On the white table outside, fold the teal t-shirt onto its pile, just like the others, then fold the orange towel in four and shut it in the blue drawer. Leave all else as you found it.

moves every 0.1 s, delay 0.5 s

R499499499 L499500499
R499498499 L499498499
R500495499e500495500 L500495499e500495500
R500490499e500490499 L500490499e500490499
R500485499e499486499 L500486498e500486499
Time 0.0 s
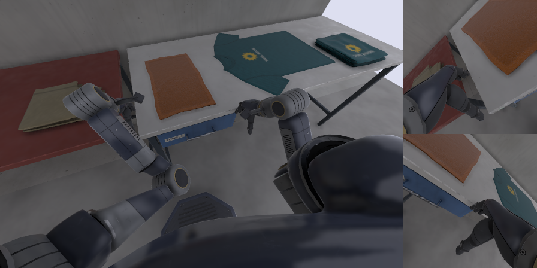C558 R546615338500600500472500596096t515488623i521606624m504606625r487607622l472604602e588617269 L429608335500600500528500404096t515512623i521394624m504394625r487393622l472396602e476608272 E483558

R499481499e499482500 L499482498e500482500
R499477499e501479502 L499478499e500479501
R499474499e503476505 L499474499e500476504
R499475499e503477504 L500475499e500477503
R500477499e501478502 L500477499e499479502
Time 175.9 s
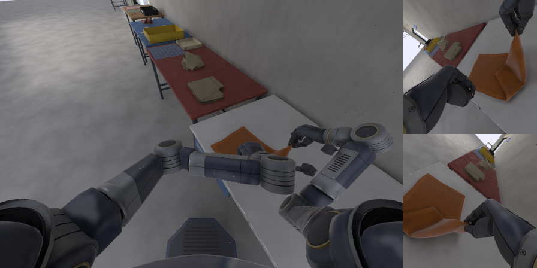C552 R603625332496600508457492590000t514538625i522553627m501551626r487547622l473549609e578624265 L547618309500600509492509401000t515459622i522448626m504452624r487449622l473447609e474595301 E500552

R503515497499500499500 L487515522499493500500i499488498m500487499r501489499l501488498
R504515497499499499500 L488514522499493500500i499495499l501494499
R504514498499499499500 L488514522499492500500
R504514497 L488515522499492499500t500500501i499500499m501499499
R504515497499500499500 L488515522499493499500i500501499e492502501
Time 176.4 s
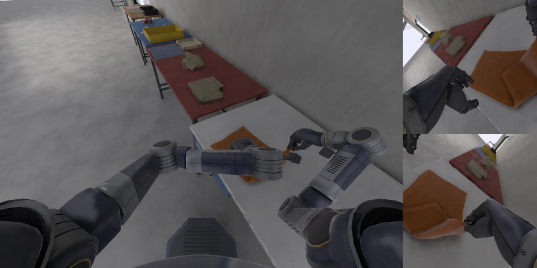C552 R605631332497600506456493590000t514538625i522553627m501551626r487547622l473549609e577625263 L542625318500600506503506400049t514487624i522422628m503424626r487421623l471421611e469596302 E500552

R504515498499500499500 L488515521499493500500e493500502
R504515498499499499500 L487514521499493500500
R504515498 L488514521499493500500
R504515497499500500500 L488514522500493500500
R504514497498500500500 L488514522500493499500
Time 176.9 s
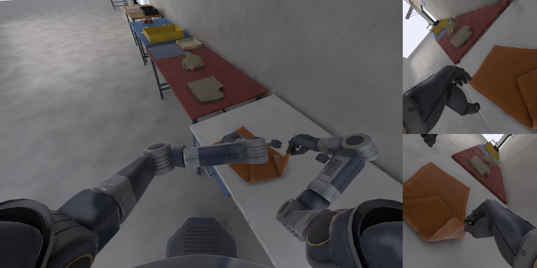C552 R607640331498600504455495589000t514538625i522553627m501551626r487547622l473549609e576626261 L536633331500600504517504402062t514492624i521415626m504415625r488415622l472413610e464600301 E500552

R504514498499499499500 L488514522499493499500
R504515498499499499500 L488515522499493500500
R504515497 L488515522499493500500
R503512498499500499500 L490511517500494499500
L495504507
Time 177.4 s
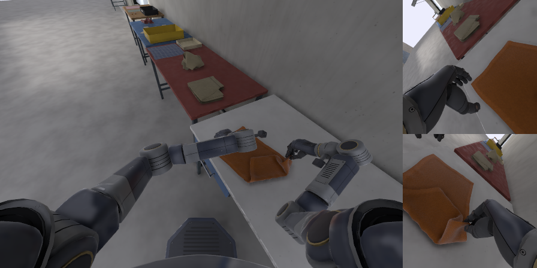C552 R610649330498600502454498589000t514538625i522553627m501551626r487547622l473549609e575627259 L530642343499600502530502405061t514492625i521415625m504415625r488415622l472413610e462600301 E500552

L498500501500499500500
hold
L499499498
Rt507541478i496475488m503490494r500502500l499503501
Rt503517492i498495497m502504498r499515502l496512503
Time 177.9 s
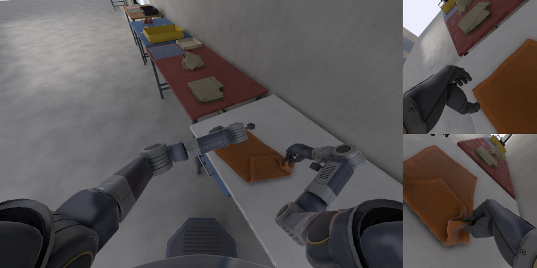C552 R613657329500600499454500589000t514538625i522553627m501551626r487547622l473549609e574627258 L525649354500600500541500409061t514492625i521415625m504415625r488415622l472413610e462600301 E500552

Rt501483500i499520500m501524500r497533502l497528502
Rt501470500i500529499m501531501r499535501l501533499
Rt502465500i499529498m502526500r501521498
Rt501480499m502514499r503509497
Rt500494499i499506499l501505499
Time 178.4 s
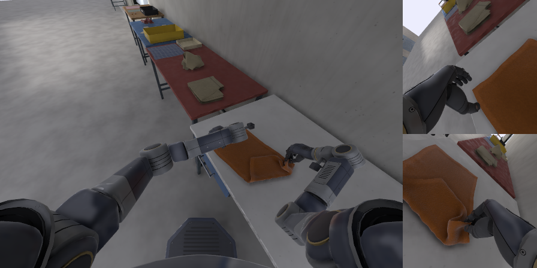C552 R613656329500600499454500589000t514538625i522553627m501551626r487548622l472550610e574627258 L525649354500600499542500409061t514492625i521415625m504415625r488415622l472413610e462600301 E500552

Rt500501500m500501500
Ri500499501r500501500
hold
R499498499
hold
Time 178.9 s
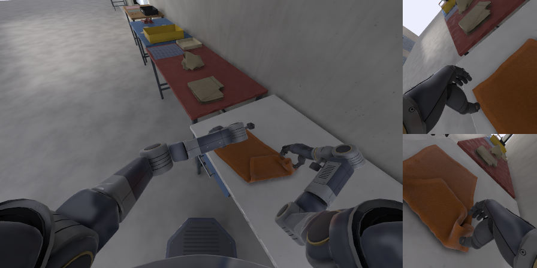C552 R613656329500600499454500589063t515507624i521585625m504585625r487584622l472585610e574627258 L525649354500600499542500409061t514492625i521415625m504415625r488415622l472413610e462600301 E500552

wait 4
R497487500500499500500
R495476502
R495473503500498500500
R495474504
R495474504500499500500
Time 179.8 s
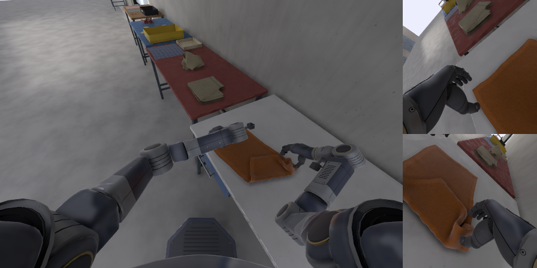C552 R613656329500600499454500589061t515509624i520585626m504585625r488586621l472588609e575627259 L525649354500600499542500409061t514492625i521415625m504415625r488415622l472413610e462600301 E500552

R493476505500498500500
R487487514500497500500
R481499524500497500500
R478505528500497500500
R478505529501497500500
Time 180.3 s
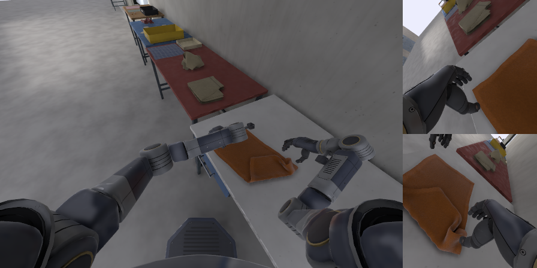C552 R611644331500600499452501587061t515509624i520585626m504585625r488586621l472588609e577625261 L525649354500600499542500409061t514492625i521415625m504415625r488415622l472413610e462600301 E500552

R478505529501497500500
R477505528501497500500
R478504528501497500500
R478504528500497500500
R478504529500497500500
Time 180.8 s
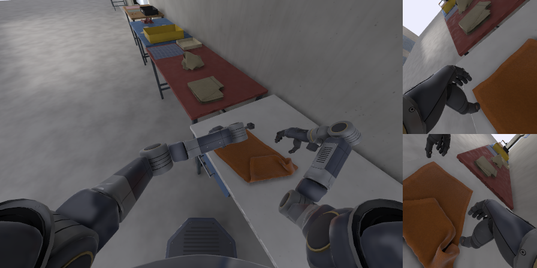C552 R602641342500600499447501585061t515509624i520585626m504585625r488586621l472588609e578623267 L525649354500600499542500409061t514492625i521415625m504415625r488415622l472413610e462600301 E500552

R478505528501497500500
R478505528501497500500
R478504528501497500500
R478504528501497500500
R478505528500497500500
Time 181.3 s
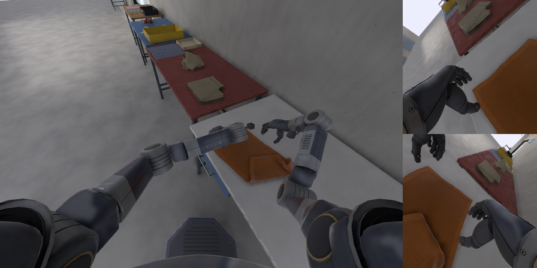C552 R590644359500600499442501581061t515509624i520585626m504585625r488586621l472588609e577620275 L525649354500600500542500409061t514492625i521415625m504415625r488415622l472413610e462600301 E500552

R478504528500497500500
R479503526501498500500
R487502515
R496500504
hold
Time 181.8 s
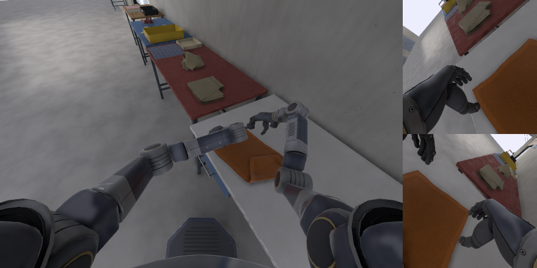C552 R578648377500600499436501577061t515509624i520585626m504585625r488586621l472588609e575612287 L525649354500600500542500409061t514492625i521415625m504415625r488415622l472413610e462600301 E500552

hold
R499504498 L500505499
R499510499 L500510498
R498512499 L499512498e502500500
R499512498 L500512498
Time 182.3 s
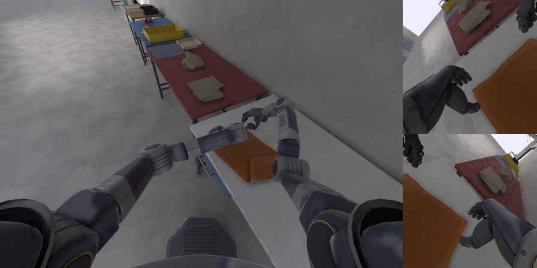C552 R572649384500600499435500576061t515509624i520585626m504585625r488586621l472588609e574607293 L525649354500600499542500409061t514492625i521415625m504415625r488415622l472413610e462600301 E500552

R499512498 L500512498500499500500
R499512498 L500512497
R499511498 L500512497
R499511498500501499500 L500512497
R499511499 L500512498
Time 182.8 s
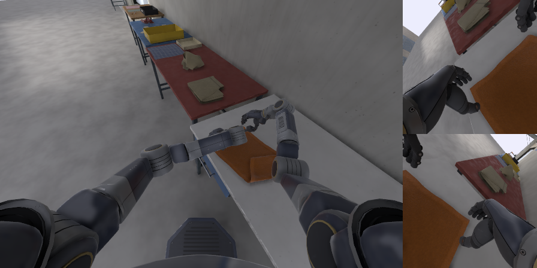C552 R572654384499600500435500576061t515509624i520585626m504585625r488586621l472588609e573608293 L525654354500600500542500409061t514492625i521415625m504415625r488415622l472413610e463601300 E500552

R499511499 L500511498501499500500
R499511499 L500512497
R499510498 L500511497
R499506498 L499506498
hold
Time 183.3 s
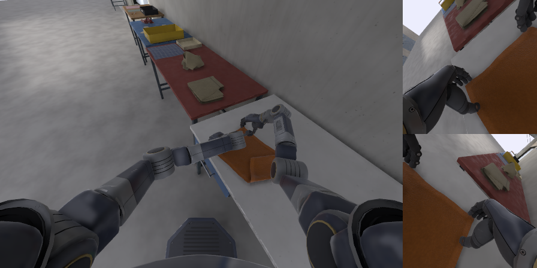C552 R572661384500600499436501577061t515509624i520585626m504585625r488586621l472588609e572609292 L526661353500600499543499409061t514492625i521415625m504415625r488415622l472413610e464603299 E500552

Ri501500500 Lt501500500
L499502499t501500500m499500501
Rt500504500i500497500m500496500r500496500l500496500 Lt501497500i500505501m499504501r500504500l500503500
Rt500505500i500496500m500495500r500495500 Lt501496500i500505500m500505500r500505500l500504500
Rt500505500i500496500r500495500l500496500 Li500505500m500505500l500504500
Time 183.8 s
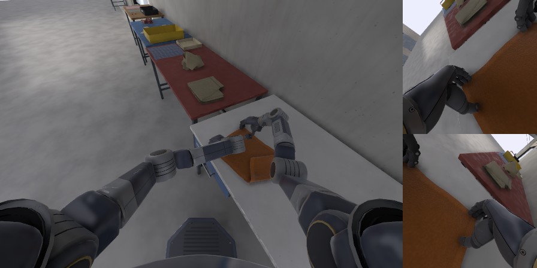C552 R572665384500600500436500577061t515509624i521585626m504585625r488586621l472588609e572609292 L526666353500600500543501410061t514492625i521415625m504415625r488415622l472413610e466604298 E500552

Rt500505500i500495500m500495500r500495500l500496500 Lt500496500i500505500m500505500r500505500l500503500
Ri500495500m500495500r500495500l500496500 Lt500495500i500505500m500505500r500505500l500504500
Rt500504500i500495500r500495500l500496500 Li500505500m500505500r500505500
Rt500504500i500495500m500495500r500495500l500496500 Lt500495500i500505500m500505500r500506500l500503500
Rt500504500i500494500m500496500r500495500l500496500 Lt500495500i500505500m500505500r500506500l500503500
Rt500505500i500494500m500496501r500495500l500496500 Lt500495500i500505500m500505500r500506500l500504500
Rt500505500i500494500m500496501r500495500l500496500 Lt500495500i500505500m500505500r500506500
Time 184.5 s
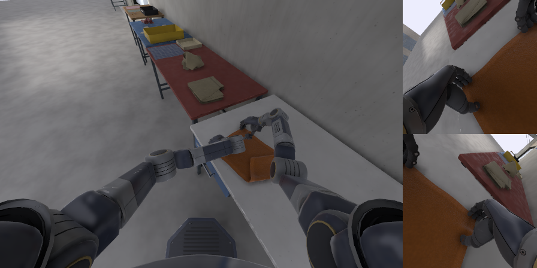C552 R572665385500600500436500577053t515513624i521581626m504580625r488580621l472582610e572609293 L526666353500600500543501410054t515489624i521420625m504420625r488420622l472418610e466604298 E500552

Rt500505500i500494500m500496500r500495500l500496500 Lt500495500i500505500m500505500r500506500l500504500
Rt500505500i500494500m500495500r500495500l500495500 Lt501494500i500505500m500505500r500506500l500504500
Rt500505500i500493500m500495500r500495500l500495500 Lt501494500i500505500m500505500r500506500l501504500
Rt500505500i500493500m500495501r500495500l500495500 Lt500494500i500505500m500505500r500506499l501505500
Rt500506499i500493499m500495500r500495500l500495500 Lt500494500i500505500m500505500r500506499l500505500
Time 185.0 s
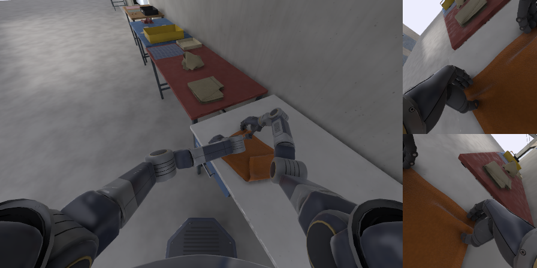C552 R572665385500600500436500577041t515517624i521573626m504573625r488572621l472575609e572609293 L526665353500600500543501410041t515484625i521428625m504428625r488429622l472423610e466604298 E500552

Rt500506500i500493499m500495500r500495500l500494500 Lt500494500i500505500m500505500r500506500l500505500
Rt500505500i500493500m500495500r500495500l501494500 Lt500494500i500505500m500505500l500506500
Rt500504500m500496500r500495500l501494500 Lt500493500i500506500m500505500r500505500l500506500
Rt500505500i500494500m500496501r500495500l500494500 Lt500493500i499506500m500505500r500506500l500506500
Rt500506500i500493499m500496500r500495500l500494500 Lt500493500i499506500m500505500r500506500l500506500
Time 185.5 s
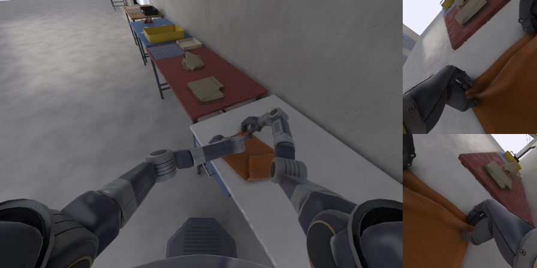C552 R572665385500600500436500577027t515523625i521564626m504565625r488564621l472568610e572609293 L526665353500600500543500410028t515478625i521435625m504435625r488439622l473430610e466604298 E500552

Rt500506500i500493499m500495500r500495500l500494500 Lt500492499i500506500m500505500r500506500l500506500
Rt500506500i500493499m500495500r500495500l500494500 Lt500495499i500507499m500506500l500506500
Rt500508499m500495500r500495500l500494500 Li500508498m500506499l500506499
Rt499503499m500495500r500495500 Li500503499m500507499l500506499
Rm500494499r500497500 L498504498499500500500t501486497i499506498m500504498l501505500
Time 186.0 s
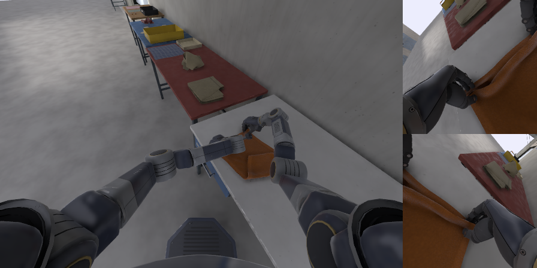C552 R572665385500600500436500577010t515530625i521555626m504557625r488555622l472558610e572609293 L526665353500600500543500410013t515471625i521443626m504443626r487448622l472440610e466604298 E500552

Rt500513496i499493497m500497498 Lt503470489i498514494m500508495
Rt502530489i497486494m500494496 Lt505456480i497522490m501511493
Rt504543480i496479490m501491494 Lt506454476i498525488m501513493
Rt505546476i495478488m501490494
Ri493479489 Li497525487m501513493
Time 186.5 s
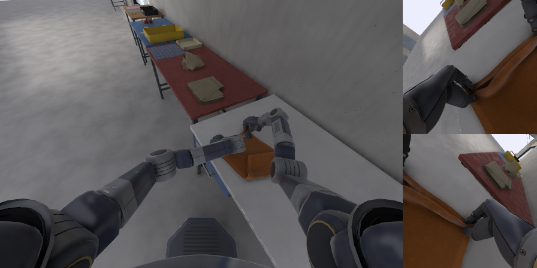C552 R572665385500600500436500577004t516532626i522549625m504552626r488548622l472550610e572608293 L526665353500600501543501410010t515471626i522447626m504447627r487453622l472448609e466604298 E500552

Ri495477488m500490494 Lt505457476i498526487m502514493
Rt506544476
hold
Rt506544476 Lt505456476
R499501499500500500500
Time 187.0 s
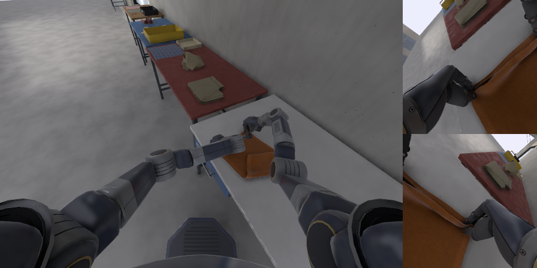C552 R572665385500600500436500577000t515534625i523548625m505550625r488547622l472549610e572609293 L526665353500600500543500410003t516465625i521448626m503447626r487453622l473451610e466604298 E500552

hold
Rm503490495
hold
hold
Rt506544476
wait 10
R500496499 L498498498
R500490498 L498492498499499500500
R499486498 L498488499
R499484497 L498485499
R499485497500499500500 L499484499500499500500
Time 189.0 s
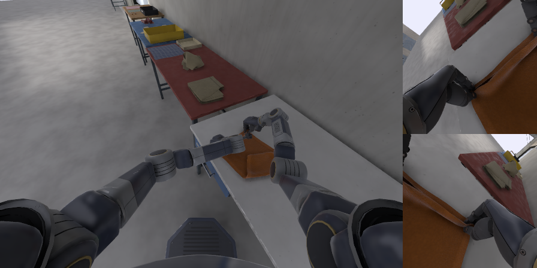C552 R572665384500600500436500577000t515535625i522549625m502549624r488547622l472549610e572609293 L526665353500600500543500410003t516465625i521448626m504448626r487453622l473451610e466604298 E500552

R500486497 L499485499
R500485498 L499486499
R499485498 L499485500
R500481497502500501500 L499482499502500501500e499492506
R501477495503501502500 L499478498503501501500
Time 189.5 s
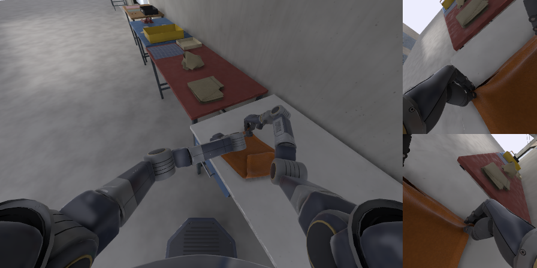C552 R572660384500600500436500577000t515535625i522549625m502549624r488547622l472549610e572609291 L526661352500600500544500410002t516465625i521448626m504448626r487453622l473451610e464603298 E500552

R501476494503501502500e506502496 L499476498503502502500
R501475495503501502500 L499475498504502502500
R501475495503502503500 L499476497504501502500
R501476495503502503500 L499476497503501501500
R501476495503502502500 L499476498503502501500
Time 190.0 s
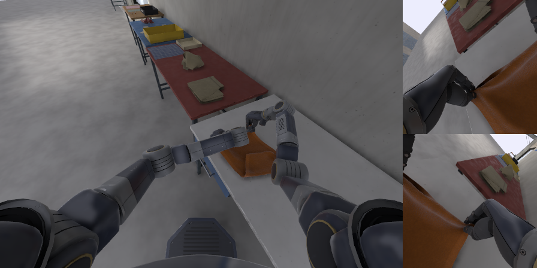C552 R572652383499600501435499576000t515536625i522550625m502549624r488547622l472549610e573610291 L526652352499600501545501410002t516465625i521448626m504448626r487453622l473451610e464601300 E500552

R501476495503502502500 L499476498504502502500
R501476495503501503500 L499476498504502502500
R501475495503501503500 L500476498503502502500
R501475495503502502500 L499476497503501501500e501489506
R501476495503502502500 L500475497504501501500e500488506
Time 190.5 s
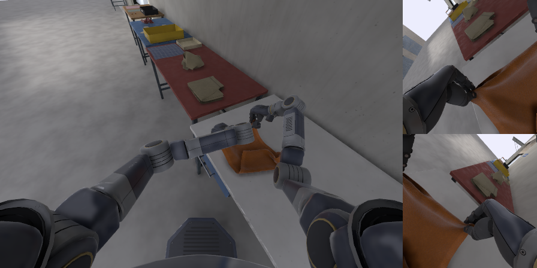C552 R573639381495600507438491578000t515536625i522550626m502549624r488547622l472549610e575611288 L526639352497600508542508410002t516465625i521447626m504447626r487453622l473451610e463597303 E500552

R501476495503501502500 L499476498504502502500
R501475495503501502500 L499476498504502502500
R501475495503502503500 L499476497503502501500
R501476495502502503500 L499475498503502501500i497528486
R499476498502501502500 L498476500503501501500
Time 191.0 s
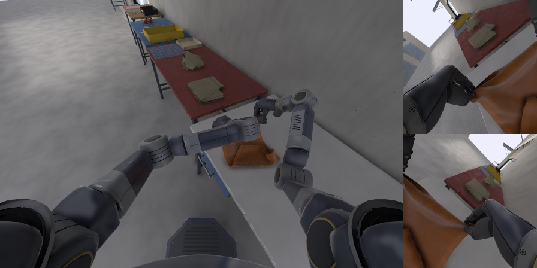C552 R574626379490599513441484579000t515536625i522550626m502549624r488547622l472549610e576612287 L526626352494599514538516409002t516464625i521447626m504447626r487453622l473451610e463593305 E500552

R497477501502500501500 L497478502503500501500m501515492
R497485501 L497487502
R498495500501500500500 L498495500
L499499499
hold
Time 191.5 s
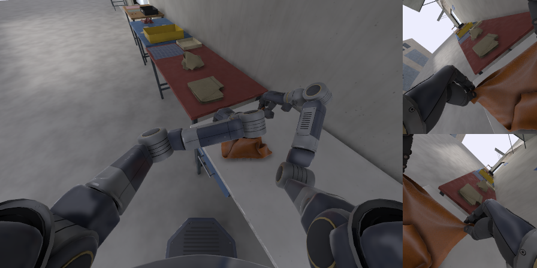C552 R575613377486597519445476580000t515536625i522550626m502549625r488547622l472549610e577610288 L526612351492597522534523409002t516464625i521447627m504447627r487453622l473451610e464588308 E500552

R499498499 L499498499
R498490500501500501500 L498490501502501501500e499493503
R497480502502501501500 L496481503503501501500e498488505
R497475503502501501500 L496476503e499487505
R497475503502501502500 L496475503502500500500e500487504
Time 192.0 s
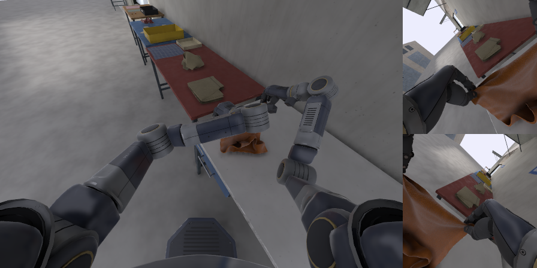C552 R575606378485597521445474579000t515536625i522550626m502549625r488547622l472549610e577609290 L525606352491597524534526410002t518464625i522447627m509447627r487453622l473451610e464585309 E500552

R497475503502500502500 L496475504503501501500
R497475503503500501500 L496476504503501501500
R496476502503501501500 L496476504503500501500
R496476503503501502500 L496476504503500501500
R497475503 L496476504503501501500
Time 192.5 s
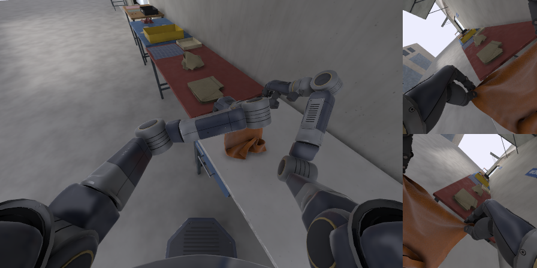C552 R574599379484596524446471579000t515536625i522550626m502549625r488547622l472549610e578606292 L525600354490596526533528410002t518464625i522447627m509447627r487453622l473451610e464581310 E500552

R497475503502500501500 L496475504503501501500
R496475503503501502500 L496476504503500501500i496528486
R496476502503501502500 L496476503503500501500e499484503
R496476502502500501500 L496475503503501501500
R496475503502500501500 L495476504503501501500
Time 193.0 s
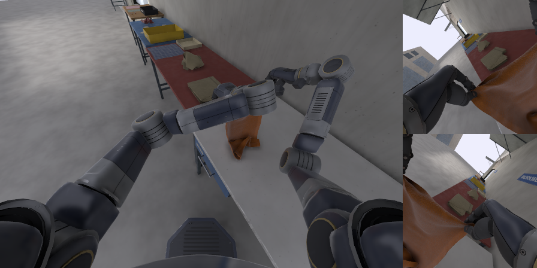C552 R573586381481594529448466578000t515537625i522550626m502549625r488547622l472549610e579600296 L523587357488594531532534411002t518464625i522446627m509447627r487453622l473451610e464574312 E500552

R495478506502501501500 L494479507
R494482509502501501500 L493482509502500500500
R493484510 L493484510
R492484510 L493484511501500500500
R492483510501500500500 L493484511501500500500
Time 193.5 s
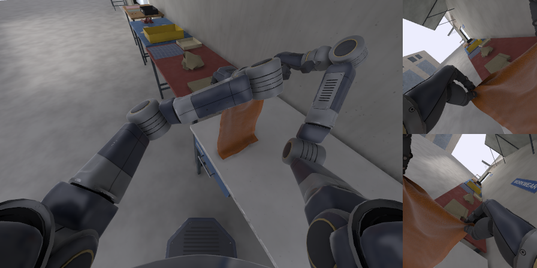C552 R571573384479592532450461577000t515537624i522550626m502549625r488547622l472549610e580592301 L521573360487592537530539413002t518464625i522446627m509447627r487453622l473451609e464566314 E500552

R493483510 L492484510502500500500
R493483510501500501500 L492484510
R492484510502500501500 L492483510
R492484510 L492484510501500500500e496488500
R493484510 L493484510502500500500
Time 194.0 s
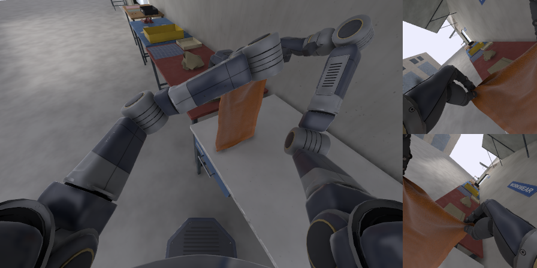C552 R568563389478591535451459577000t515537624i522550626m502549625r488547622l472549610e579584305 L519563366486591539529541414002t518464625i522446627m509447627r487453622l473451609e463560314 E500552

R495489506 L495489505
L498495500
R499499498
hold
hold
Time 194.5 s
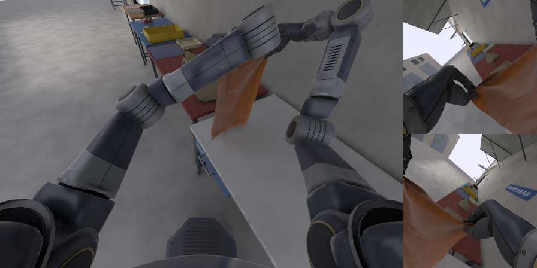C552 R565553396476590536451457576000t515537624i522551626m502549625r488547622l472549610e578574309 L515553372486590541529543414002t518463625i522446627m509447627r487453622l473451610e461554315 E500552

hold
L498500499
R498499498
hold
hold
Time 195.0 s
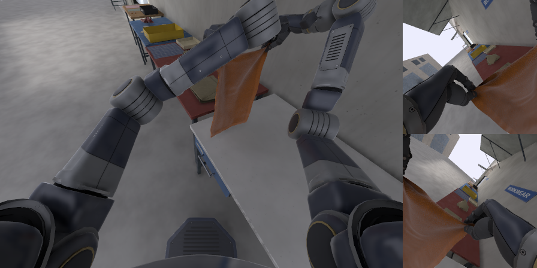C552 R564550398477590537452457576000t515537624i522551626m502549625r488547622l472549610e577571310 L514550374486590541529544415002t518463625i522446627m509447627r487453622l473451610e460551314 E500552

hold
hold
hold
hold
hold
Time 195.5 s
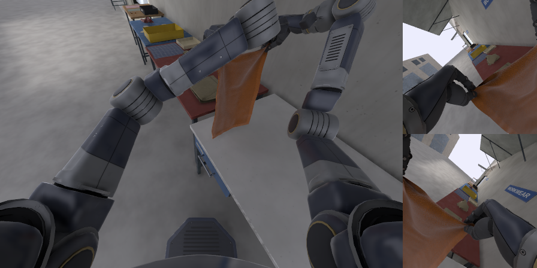C552 R564550398477590537452457576000t515537624i522551626m502549625r488547622l472549610e577571310 L514550374486590542529544415002t518463625i522446627m509447627r487453622l473451610e460552314 E500552

hold
hold
hold
hold
hold
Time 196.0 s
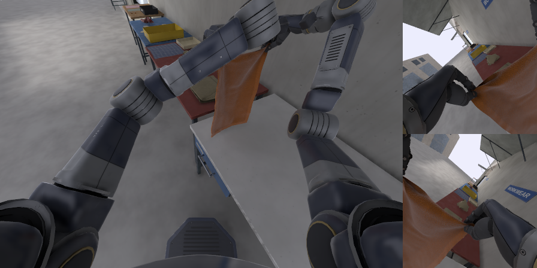C552 R564550398477590537452457576000t515537624i522551626m502549625r488547622l472549610e577571310 L514550374486590541529544415002t518463625i522446627m509447627r487453622l473451610e460552314 E500552

hold
hold
hold
hold
hold
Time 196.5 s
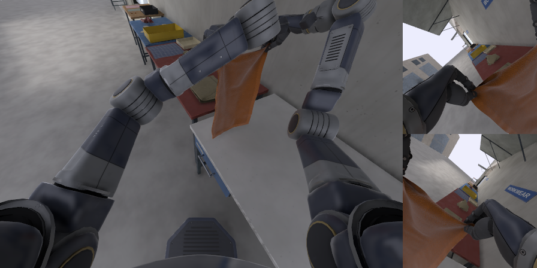C552 R564550398477590537452457576000t515537624i522551626m502549625r488547622l472549610e577571310 L514550374486590542529544415002t518463625i522446627m509447627r487453622l473451609e460552314 E500552

hold
hold
hold
hold
hold
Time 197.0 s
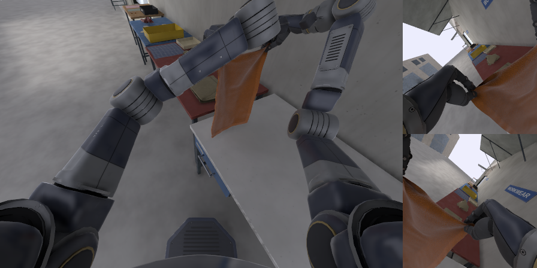C552 R564550398477590537452457576000t515537624i522551626m502549625r488547622l472549610e577571310 L514550374486590542529544415002t518463625i522446627m509447627r487453622l473451610e460552314 E500552

hold
hold
hold
R495503505 L495504504499500500500
R492508511499499500500 L492508510
